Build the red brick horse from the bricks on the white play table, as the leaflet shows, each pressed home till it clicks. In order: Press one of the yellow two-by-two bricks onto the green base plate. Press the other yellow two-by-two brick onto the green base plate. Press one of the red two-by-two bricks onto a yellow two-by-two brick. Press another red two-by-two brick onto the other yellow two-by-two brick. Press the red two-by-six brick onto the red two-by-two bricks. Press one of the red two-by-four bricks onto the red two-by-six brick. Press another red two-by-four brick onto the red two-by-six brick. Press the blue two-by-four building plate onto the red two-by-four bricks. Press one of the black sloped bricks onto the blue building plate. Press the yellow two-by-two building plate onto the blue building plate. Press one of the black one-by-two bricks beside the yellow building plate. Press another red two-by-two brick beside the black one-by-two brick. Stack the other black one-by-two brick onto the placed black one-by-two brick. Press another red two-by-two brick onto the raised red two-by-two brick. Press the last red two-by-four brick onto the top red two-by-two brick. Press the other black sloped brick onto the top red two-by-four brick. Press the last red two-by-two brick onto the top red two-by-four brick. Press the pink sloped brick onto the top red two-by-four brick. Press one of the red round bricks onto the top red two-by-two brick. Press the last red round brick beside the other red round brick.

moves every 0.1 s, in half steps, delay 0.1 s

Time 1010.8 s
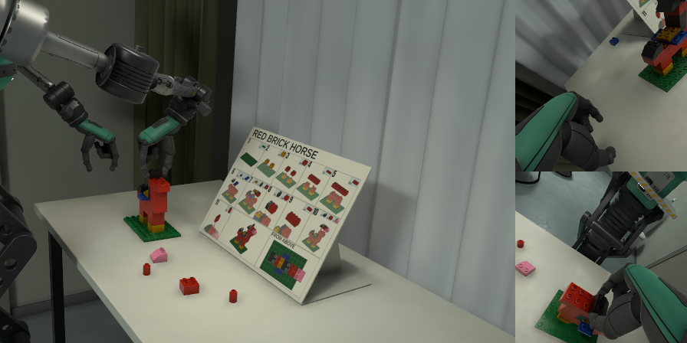C516 R441597574500600500413500451015t516525624i516566625m507545563r490542556l478542551e438530513 L396608621500600500405500469028t515483624i515423625m507456574r490460566l479461560e303516636

hold
R500506500t502512497i501488497r500501500
R500500500t500504499i500496499
R500500500t500499500i500501500r500499500
R500498500t500499500r500499500
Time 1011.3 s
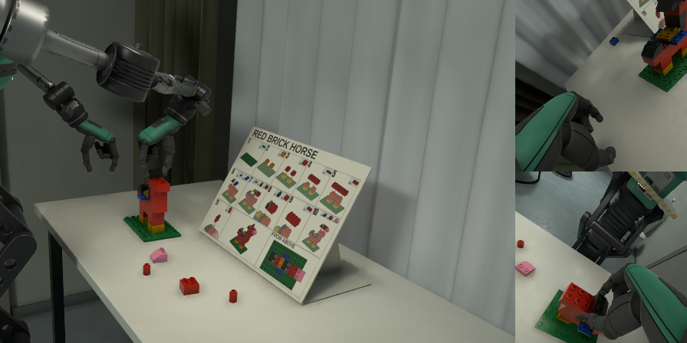C516 R441597574500600500413500451016t516525624i515566625m507545563r490543556l478542551e439530513 L396608621500600500405500469028t515483624i515423625m507456574r490460566l479461560e303517636

R500492500t500498500i500502500
R500486498t500498500i500502500
R504478489t500495500i500507500m500500502r500500501l500499501
R511478473500502500500t500494500i500507500m500499506r500498503
R523488444500514502500t500496500m500498507r500499506l501498505
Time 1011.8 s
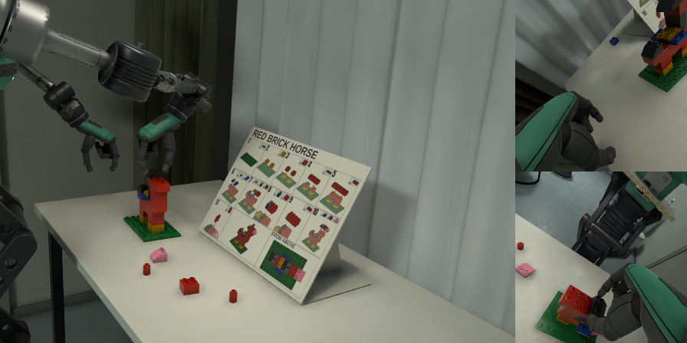C516 R442594573500600500413500451021t515521624i515570625m507545563r490542556l478542551e440530511 L396608621500600500405500469028t515483624i515423625m507456574r490460566l479461560e303516636

R532504418500528502500m500499507l501499503e546510397
R538514405500544500500m500500506r500500503l501499506e543512377
R536520405498558500500r500500502e529516372
R535524409498564502500r500500502l500499504e515514372
R534526414500564502500r500500502l500500502
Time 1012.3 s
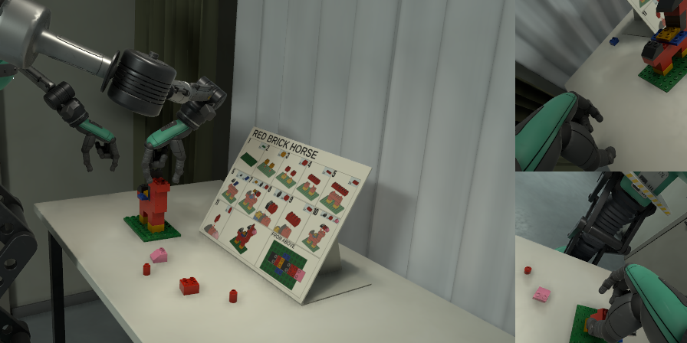C516 R451596550500600500401500487027t515517624i515576625m507543573r490540563l479539558e451533477 L397608621500600500405500469028t515483624i515423625m507456574r490460566l479461560e303517636

R534526416500564500500r500500502
R532528414500564500500r500500502
R534530414500564502500m499500501
R534532416500564502500
R534534416500564500500
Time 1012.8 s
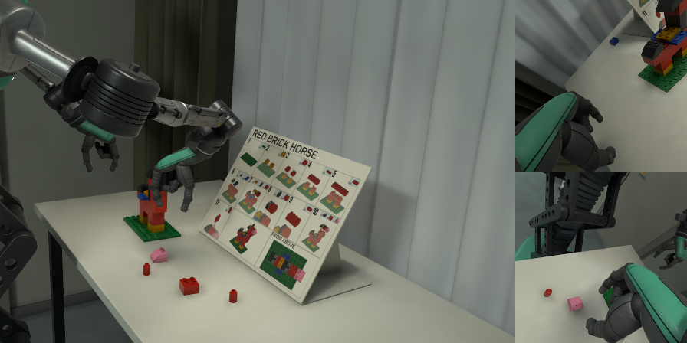C516 R459603529500600500409500540027t515517624i515576625m507544574r490540566l478539559e447534452 L396608621500600500405500469028t515483624i515423625m507456574r490460566l479461560e303516636

R532536418500564500500e466476413
R533540420500564500500
R531544422500560500500
R527552431500548500500
R521558445500532500500
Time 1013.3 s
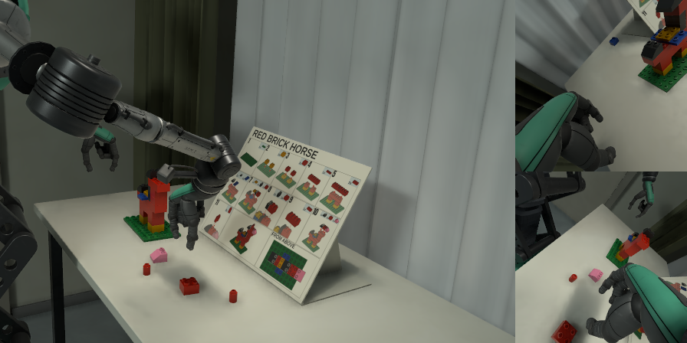C516 R468615505499600500451500587027t515517624i515576625m506543574r490540566l478539559e437529428 L396608621500600500405500469028t515483624i515423625m507456574r490460566l479461560e303517636

R514550467500516500500
R507534486500506498500
R502518498
R498506500500500500500
hold
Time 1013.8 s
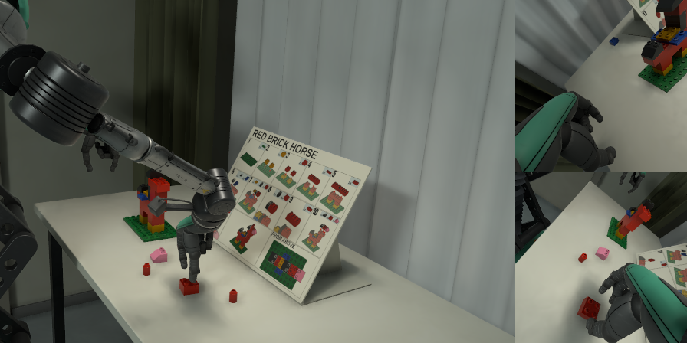C516 R471625499500600500461500592027t515517624i515576625m506543574r490540566l478539559e435531428 L396608621500600500405500469028t515483624i515423625m507456574r490460566l479461560e303517636

hold
R502516500
R502530500t500503500i500497500
R500534500t500505500i500495500
R500528500
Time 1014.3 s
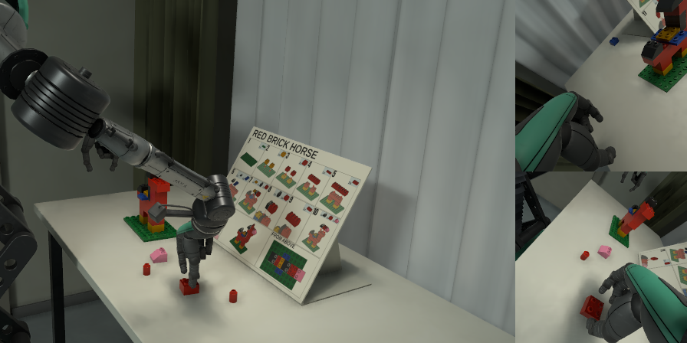C516 R471629499500600500461500592026t515518624i516575625m506543574r490540566l478539559e435534430 L396608621500600500405500469028t515483624i515423625m507456574r490460566l479461560e303517636

R500518498t500504500i500495500
R500508500t499504500i499495500
Ri499495500
Rt500504500i500495500
Rt501500500i500498500
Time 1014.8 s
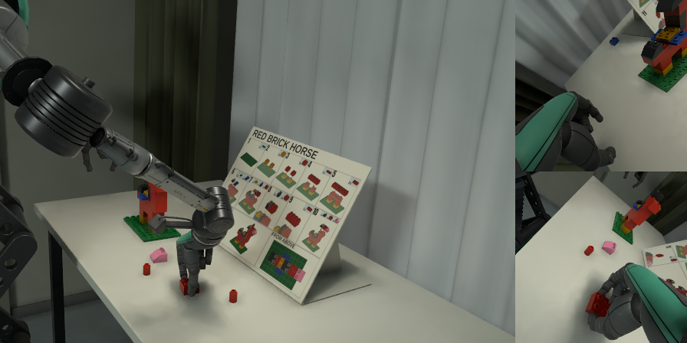C516 R471632499500600500461500592017t515524624i515569626m506543574r490540566l478539559e435536431 L396608621500600500405500469028t515483624i515423625m507456574r490460566l479461560e303517636

Rt501506499i501493498m500500499r500500499
R500496500t501512497i502487496m501500497r500500497l501500497
R499484506t501516496i502484495
R497468515500496500500i502486496m500500497r500500497
R489448539500486500500t501516496i502485496m500500497r500500497l501500498
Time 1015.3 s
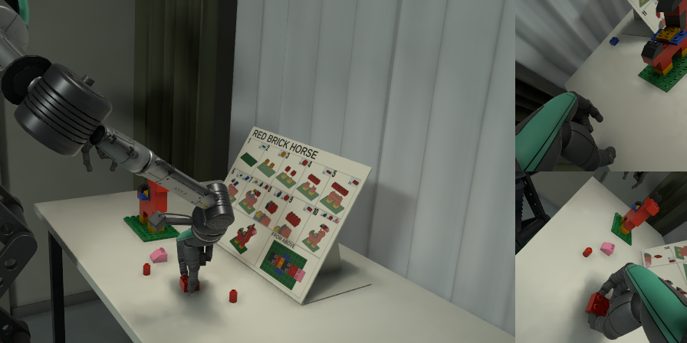C516 R471629500500600500460500592015t515525624i515566625m507543571r490540563l479539557e436534430 L396608621500600500405500469028t515483624i515423625m507456574r490460566l479461560e303517636

R482436561500472500500m500500497l501500498e522484518
R480434573500454500500m500500497r500500497l500500498
R481440575500442500500m500500497r500501497l500500498
R480444573500436500500
R478448574500436500500m500500497r500501497l500501498
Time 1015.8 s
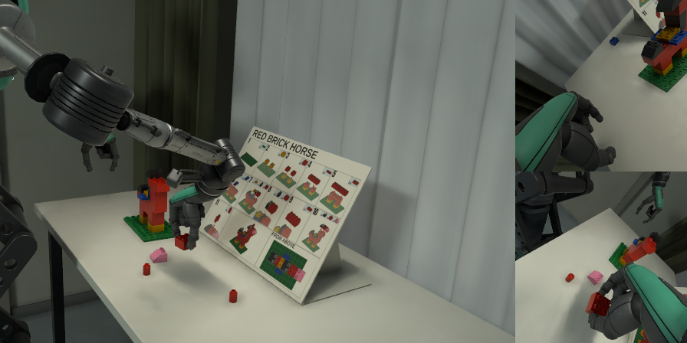C516 R466613519500600500425500566015t515525624i516566625m507544567r490541559l479540554e443534442 L396608621500600500405500469028t515483624i515423625m507456574r490460566l479461560e303517636

R478450574500436500500
R479450576498436500500e532496598
R479450576498436500500m500501498r500501499l500501499e529490604
R477452578500436500500e520488608
R475456577500436500500e510486610
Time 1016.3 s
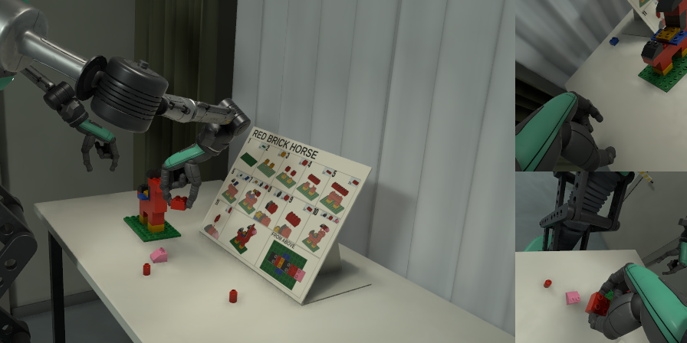C516 R461601537500600500402500518015t515525624i516566625m507544564r490541557l478541552e450533462 L396608621500600500405500469028t515483624i515423625m507456574r490460566l479461560e303517636

R475454578500436500500m500501499r499501499l500501499e503482616
R471460579500436500500e493480618
R469466580500440500500
R464478577500452498500
R461494569500466498500
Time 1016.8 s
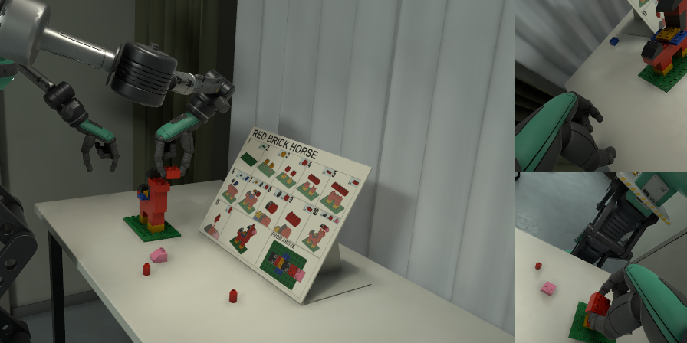C516 R453590559499600500408499461016t515525624i516566625m506545563r490542556l478542551e450529493 L396608621500600500405500469028t515483624i515423625m507456574r490460566l479461560e303517636

R468510545500482500500
R478516521500494500500
R489512506
hold
R500502500
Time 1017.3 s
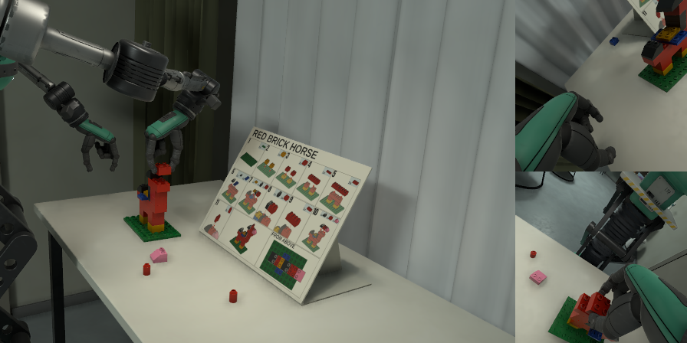C516 R447592567500600499413499450016t515525624i516566625m506545563r490542556l478542551e444529506 L396608621500600500405500469028t515483624i515423625m507456574r490460566l479461560e303517636

hold
R498502500
R495510503500502500500
R491518504500504500500
R491516504
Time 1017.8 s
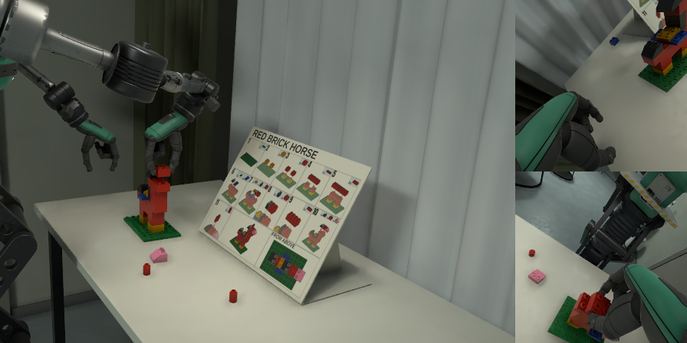C516 R446595568500600499412499452016t515525624i516566625m506545563r490542556l478542551e443530507 L396608621500600500405500469028t515483624i515423625m507456574r490460566l479461560e303517636

R495510503
R496508501
R496506501
R498504500
hold
hold
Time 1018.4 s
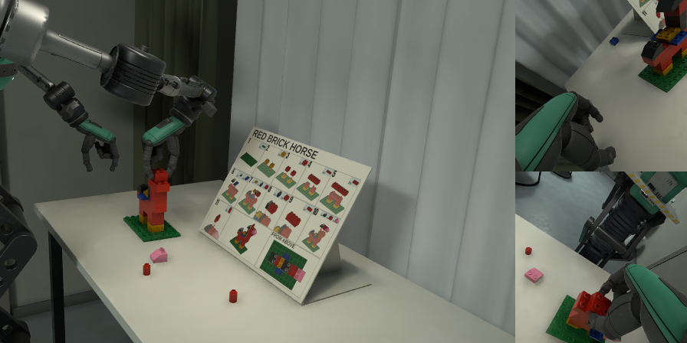C516 R445596568500600499412500452016t515525624i516566625m506545563r490542556l478542551e442531507 L396608621500600500405500469028t515483624i515423625m507456574r490460566l479461560e303517636

R500498500
R500494500
hold
R498498498
R498502498
R500506498t502516496r500501500
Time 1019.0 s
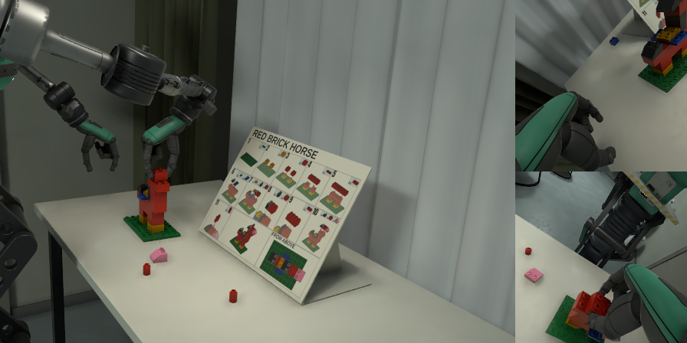C516 R444596568500600499412500452016t515525624i516566625m506545563r490542556l478542551e443531507 L396608621500600500405500469028t515483624i515423625m507456574r490460566l479461560e303517636

hold
R500502500
hold
hold
R500504500t503522493i502479493
R500510500t504524493i503478492
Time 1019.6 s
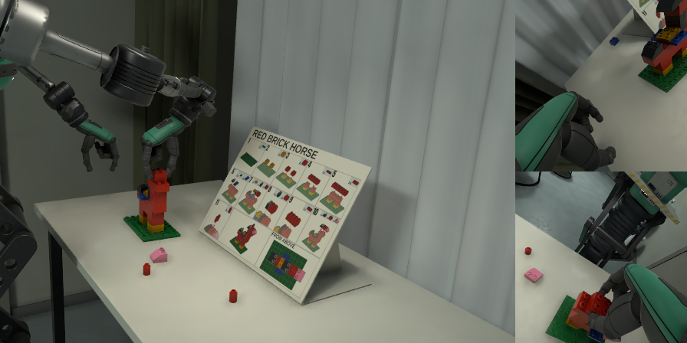C516 R444596568500600499412500452016t515525624i516566625m506545563r490543556l478542551e442531507 L396608621500600500405500469028t515483624i515423625m507456574r490460566l479461560e303517636

R500518500t504525493i504476492
R500522500
R500520500
Rt503524492
Rt501524492i502476491
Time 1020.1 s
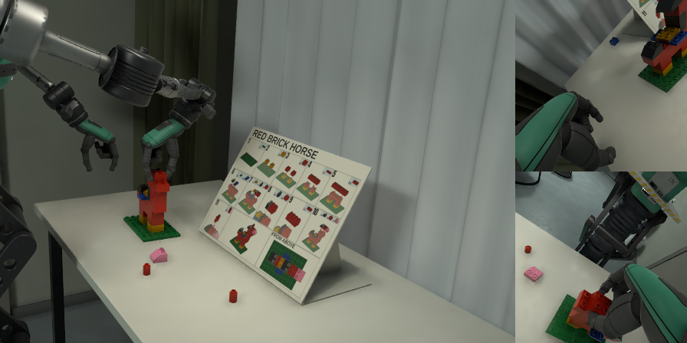C516 R444598568500600500412500452015t516526624i517566625m507545563r490543556l478542551e442531508 L396608621500600500405500469028t515483624i515423625m507456574r490460566l479461560e303517636

hold
R500516498t501518495i501481494
R500508500t501506499i501494499
R498502502t501500500i501501500
R498500502t501499500i501502500
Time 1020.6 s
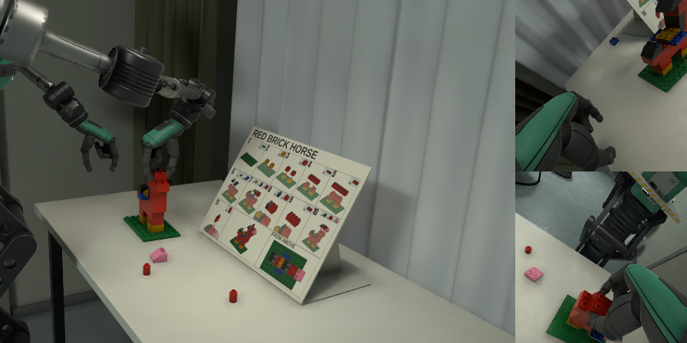C516 R444598568500600500412500452016t515525624i516566625m507545563r490543556l478542551e442531507 L396608621500600500405500469028t515483624i515423625m507456574r490460566l479461560e303517636

R498500502500498500500t501499500i501502500
Rt500498500i501502500
R500498500500500500500t500494500i501506500m500499502r500499501l500499501
R500492500t499492500i499507500m500499505r500500503l501498504e506490499
R500484498t499495500m500499506r500499505l500499503e507488496
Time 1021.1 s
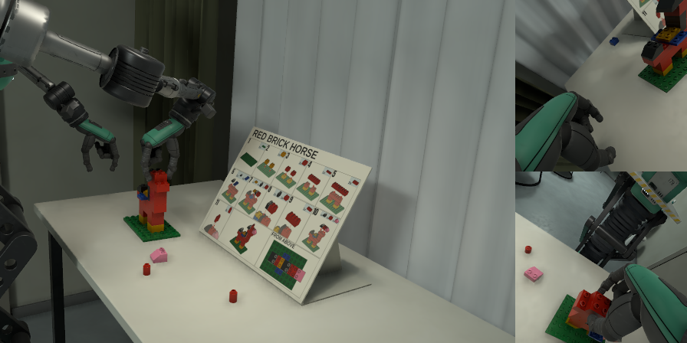C516 R444597568500600499412499452023t516521624i517572625m507545564r490543556l478542551e442531508 L396608621500600500405500469028t515483624i515423625m507456574r490460566l479461560e303517636

R499474496i498503500m500500506r500497505l501498505e509488492
R502470491500502500500m500500506r500498505l500500503e513490483
R506480470500518500500m500499505r500500503l500500503
R510494451500534500500r500501503l500500502
R512512447500548500500m500500502r500500502
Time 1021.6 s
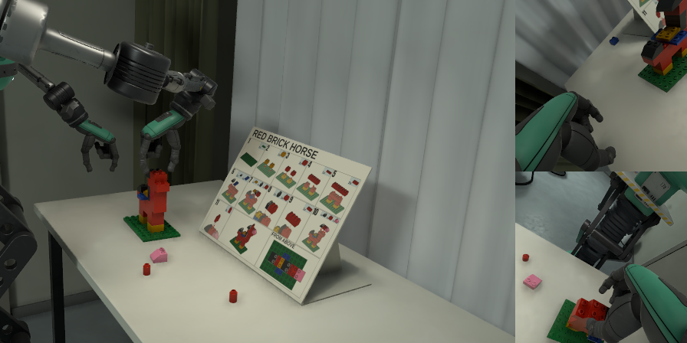C516 R445592563500600499407500463028t515517624i515576625m507543573r490541564l478540557e447530497 L396608621500600500405500469028t515483624i515423625m507456574r490460566l479461560e303517637

R511526453500556502500r500499503l501499502
R508534458500560502500t500501500r500499501
R507536462500562502500r500500501e505518411
R507536462500562500500
R509536462500560500500
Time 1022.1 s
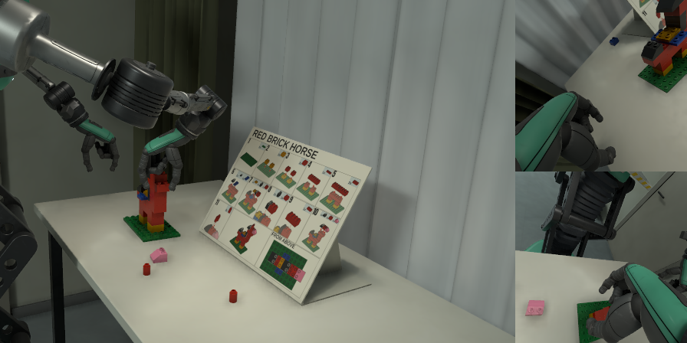C516 R448600553500600500401500512027t515517624i515576625m507544574r490540566l478539559e450535478 L396608621500600500405500469028t515483624i515423625m507456574r490460566l479461560e303517636

R509538462500560500500
R507538464502560500500
R505540466502560500500
R507540466500560500500e481500428
R507540466500560502500
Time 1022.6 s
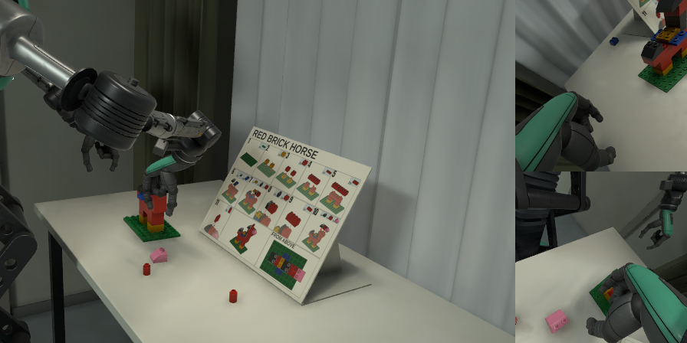C516 R450611542500600500427500568027t515518624i515576625m506544574r490540566l479539559e445538453 L396608621500600500405500469028t515483624i515423625m507456574r490460566l479461560e303517636

R506540468500558500500
R506544470500550500500
R505546473502538500500
R504540479502522500500
R502530489500510500500
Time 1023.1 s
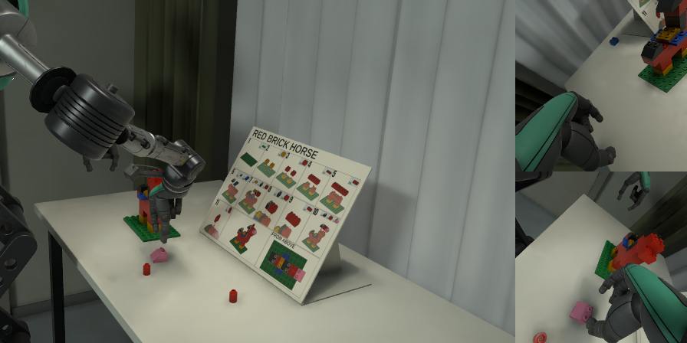C516 R451622534500600500458500591027t515518624i515576625m507544574r490540566l479539559e441539442 L396608621500600500405500469028t515483624i515423625m507456574r490460566l479461560e303517636

R502516498
hold
hold
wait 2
R502516500
R504532499t500502500i500498500
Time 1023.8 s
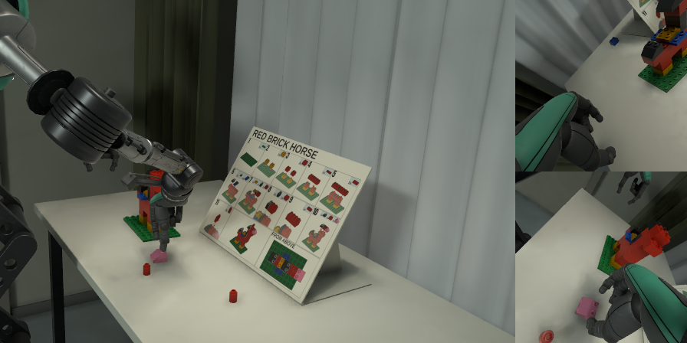C516 R451625534500600500460500592027t515518624i515576625m507544574r490540566l479539559e440540442 L396608621500600500405500469028t515483624i515423625m507456574r490460566l479461560e303517636

R502536500t500504500i500495500
R500528500
R500518500t500504500i500495500
R500508500t500503500i500496500
Rt500503500i500496500
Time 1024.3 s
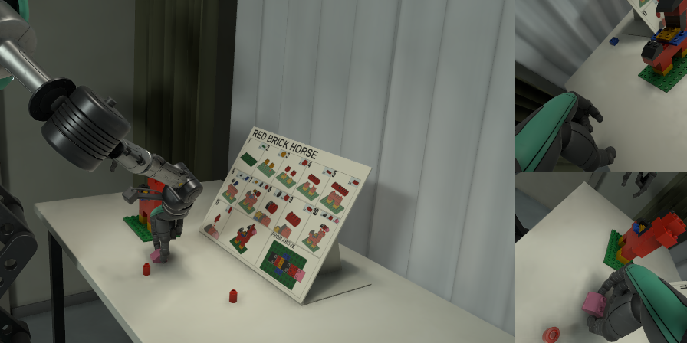C516 R452632534499600500460500592021t516521624i515571625m507544574r490540566l479539559e439544444 L396608621500600500405500469028t515483624i515423625m507456574r490460566l479461560e303517636

Rt500503500i500495500
Rt500503500i500495500
Rt499500500i500499500
Rt500506499i501494498m500500499r500500499l500500499
Rt500512497i501489496m500500497r500500497l501500497
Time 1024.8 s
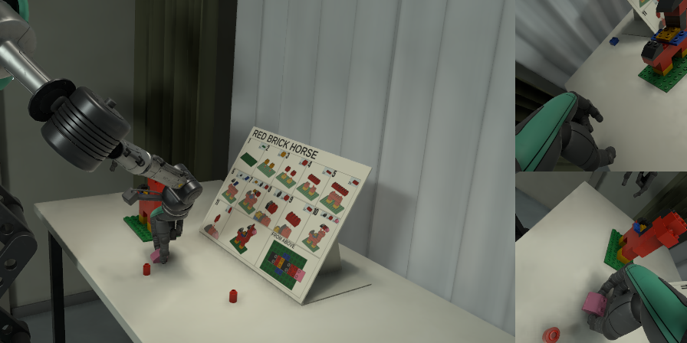C516 R452633534500600500460500592017t515523624i515568626m507544574r490540566l478539559e439544444 L396608621500600500405500469028t515483624i515423625m507456574r490460566l479461560e303517636

Rt501516497i502486496
Rt501515496m500500497r500500497
Rt502515496i502486496m500500497r500500497l501501498
Rm500500497l501501498
Rt501514497m500500497r500500497l500500498
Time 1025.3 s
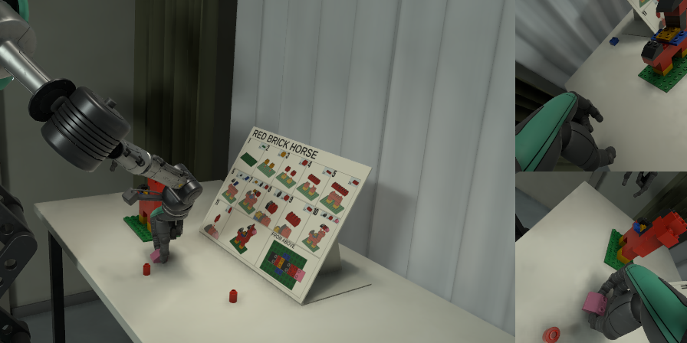C516 R452633534500600500460500592015t515525624i516567625m507544570r490540562l479539556e439544444 L396608621500600500405500469028t515483624i515423625m507456574r490460566l479461560e303517636

R500496500m500500497r500500497l500500498
R501482504
R502464508500496500500m500500497r500501497l500501498
R500446518500476500500e519480513
R499438527500456498500m500500497l500501498
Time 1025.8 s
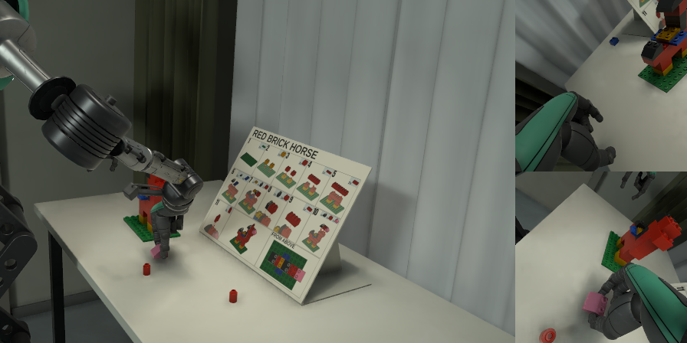C516 R452629534500600500459500591015t515525624i515566625m507544566r490540559l479540553e439543444 L396608621500600500405500469028t515483624i515423625m507456574r490460566l479461560e303517636

R500440531500442498500
R500448531500436500500m500501498r500501499l500501499
R500452531500434500500
R500454531500432498500
R500454531500432498500r499501499
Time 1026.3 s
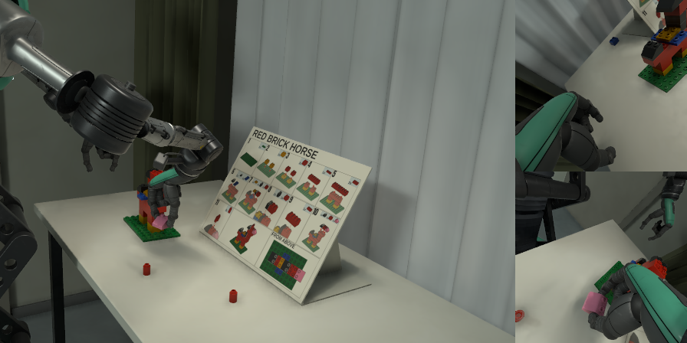C516 R452614542501600501419500559015t515525624i515566625m507545563r490542557l478542551e446540457 L396608621500600500405500469028t515483624i515423625m507456574r490460566l479461560e303517636

R500454533500434500500e519478584
R500454533500434500500
R500454533500434498500
R498458533500434498500
R497458535500434498500
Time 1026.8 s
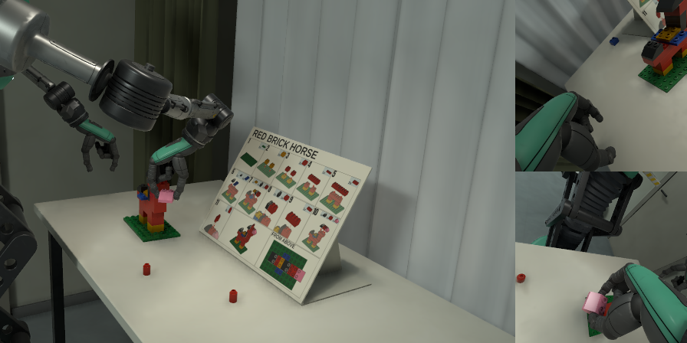C516 R452602551501600502400501500016t515525624i515566625m507545563r490542556l478542551e450535478 L396608621500600500405500469028t515483624i515423625m507456574r490460566l479461560e303517636

R495458536500442498500
R493462536500452498500
R490480533500470500500
R487496525500488500500
R490502512
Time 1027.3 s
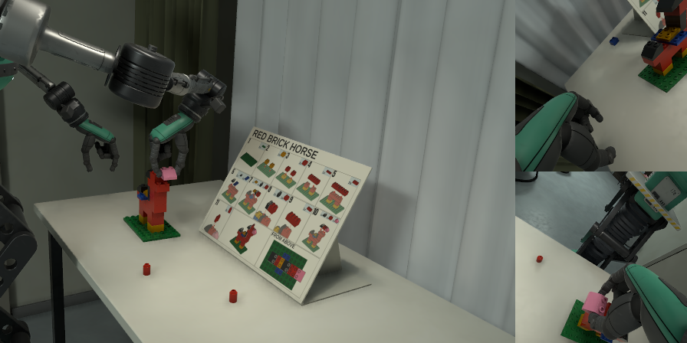C516 R451592560501600502411502454016t515525624i515566625m507545563r490542556l478542551e448530497 L396608621500600500405500469028t515483624i515423625m507456574r490460566l479461560e303517636

hold
hold
hold
R496510503498498500500
R491520506494494501500
